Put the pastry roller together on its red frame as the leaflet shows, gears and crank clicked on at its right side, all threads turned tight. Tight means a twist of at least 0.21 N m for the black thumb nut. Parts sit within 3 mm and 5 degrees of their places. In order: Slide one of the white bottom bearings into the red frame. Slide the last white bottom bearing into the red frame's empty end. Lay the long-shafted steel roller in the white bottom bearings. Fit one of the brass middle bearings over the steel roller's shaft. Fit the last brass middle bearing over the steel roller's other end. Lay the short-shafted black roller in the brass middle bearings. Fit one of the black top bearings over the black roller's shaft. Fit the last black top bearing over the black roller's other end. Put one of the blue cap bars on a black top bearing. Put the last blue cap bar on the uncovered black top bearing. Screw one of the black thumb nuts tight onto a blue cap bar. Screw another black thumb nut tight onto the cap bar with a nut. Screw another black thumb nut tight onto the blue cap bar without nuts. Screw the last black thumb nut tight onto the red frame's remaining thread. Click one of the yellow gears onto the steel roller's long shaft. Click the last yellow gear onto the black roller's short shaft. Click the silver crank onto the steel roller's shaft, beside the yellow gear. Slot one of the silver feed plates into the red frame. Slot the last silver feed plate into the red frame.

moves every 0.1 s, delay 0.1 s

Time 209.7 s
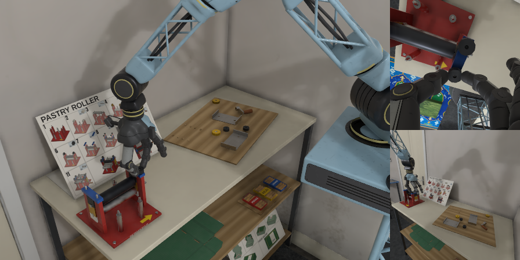C531 R458672481500600500553500585020t500477675i530596676m500520678r470596676e541525460

R502501499500551499500
R501500500500549499500
R501500499501545499500e501505480
R501500499501538500500t500510496m500483493r500499500
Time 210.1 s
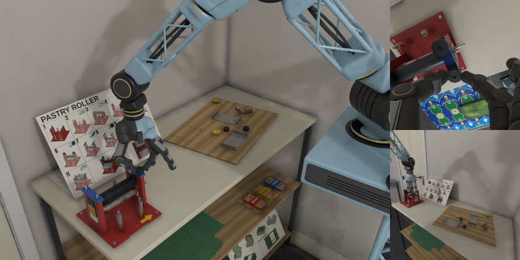C531 R458672481500600499596500527020t500477675i530596676m500520678r470596676e541528450

R501500500500527500500t500502499m500496499r500499500
R501500500500517500500t500499500m500501500r500501500
Rr500501500
Rt500499500m500501500
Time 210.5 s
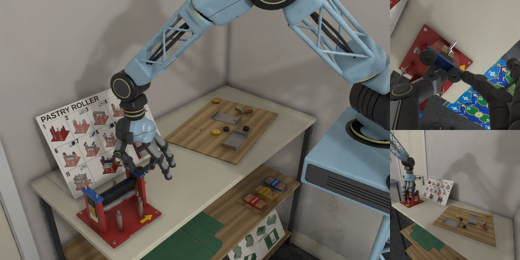C531 R459672480499600500599500484023t500475676i530596676m500521678r470596676e541529445

R500501500500500500500
Rt500497500m500503500
Rt500496500m500504500
Rt500497500i500502499r500502499
R501501501500495500500t500499500i500514492m500503500r500514492
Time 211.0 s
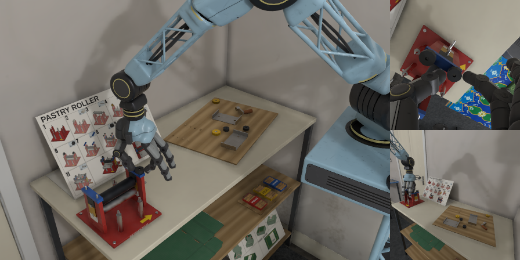C531 R459672480499600500598501483030t500472676i530596676m500525678r470597676e541530444

R500500501500487500500i500517491r500517490
R500498501500476500500i500516490r500516490
R500497500500465500500i500514490r500513490
R500498500500456500500i500512491r500511491
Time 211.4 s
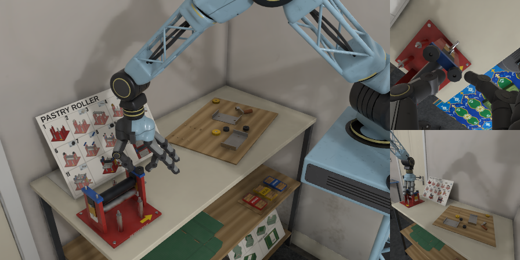C531 R459671480500600500600500508033t500471676i530613666m500527678r470614666e541528447

R500500500500452500500r500508493
R500501501500451500500i500505496r500505496
R501502500499450500500r500503498
R501504500499449500500
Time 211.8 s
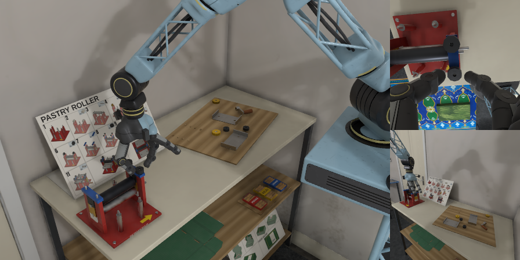C531 R458671481500600501571500570033t500471676i530624658m500527678r470624657e542525456

R500505501500453500500
R500505500500459500500t500501500m500498500
R500504499499470500500t500505500m500494500
R500503500499481500500
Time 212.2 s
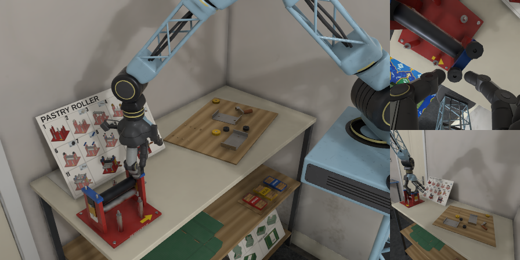C531 R459672480500600500514500599032t500471676i530624657m500526678r470623658e541524465

R500502501500491500500t500505500m500494500
R501501500500497500500t500501500m500499500
Rt500512496i500497502m500481493r500499500
Rt500525489i500494505m500461480r500496503
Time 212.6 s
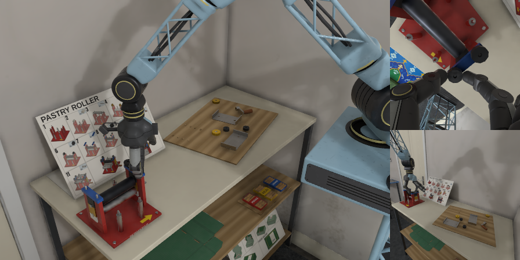C531 R459673480500600500501500600025t500475676i530624657m500522679r470623658e541524468

R500501500500501500500t500536481i500493506m500448466r500493505
R500501500500506500500i500492506m500450467r500494505
R500501500500513500500t500535482i500492506m500449467r500496503
R500500500500522500500i500492506r500497502
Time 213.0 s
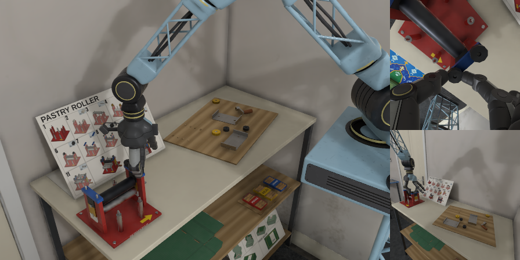C531 R459673481500600500507500600019t500477675i530615664m500520677r470612668e541525467

R500500500500530501500i500492505
R500500500500534500500i500492505r500497502
R500500501500536500500i500492505r500497502
R500500501500536500500i500492505r500497502
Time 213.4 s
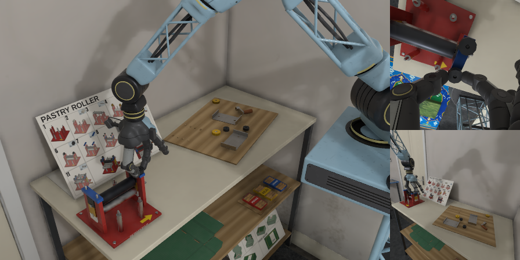C531 R459673480500600500549500587019t500477675i530606671m500519677r470609670e541525462

R501500501500536500500
R500500501500537500500
R500500501500537500500
R501500501500535500500
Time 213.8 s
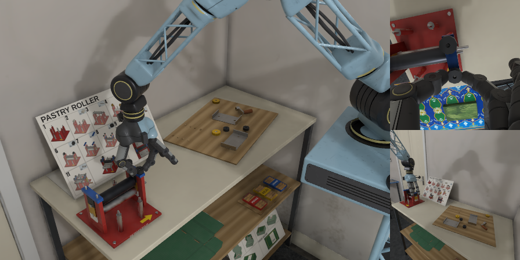C531 R459673480500600500587500550019t500477675i530599675m500519677r470606671e541527455

R501501501501532500500
R501501501501525500500
R501500501500517500500
R501500501500509500500
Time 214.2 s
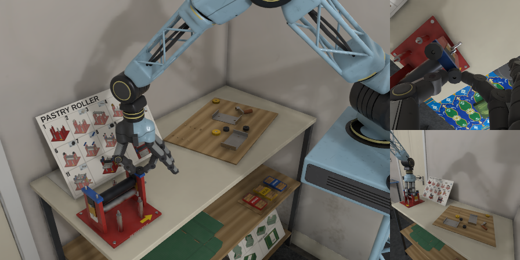C531 R459673480500600501599500512019t500477675i530599675m500519677r470606671e540529448

hold
hold
R501499501t500528487m500458476
R501497501t500511496m500482493
R501491501t500499500m500499500
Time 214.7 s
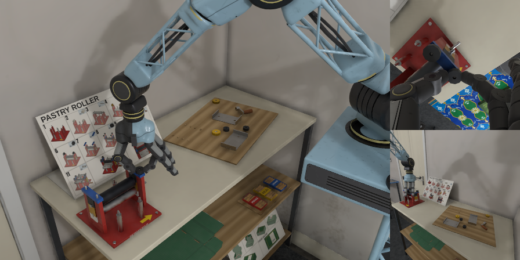C531 R458673480500600501600500507019t500477675i530599675m500519677r470606671e540529447

R502483503500499500500m500499500
R509476511500492501500m500500499
R518478521499484500500t500498500i500506497m500504500r500504497
R528492534499475500500t500493500i500514491m500509500r500510493
